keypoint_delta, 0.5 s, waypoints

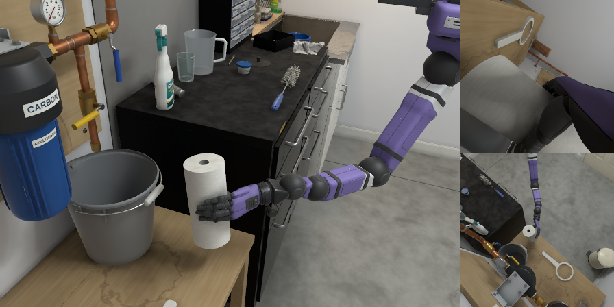R -29 686 814, -93 15 34, -36 -6 -93, 93, tips 16 -16 120, 22 105 118, 5 104 124, -12 106 119, -28 100 99. Base. Camera 1535, 2 54 84, 100 -4 0

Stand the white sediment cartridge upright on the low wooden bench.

R474605487494463497500474504t493517502i499490503m500490502r500493502l501498500 B500500500
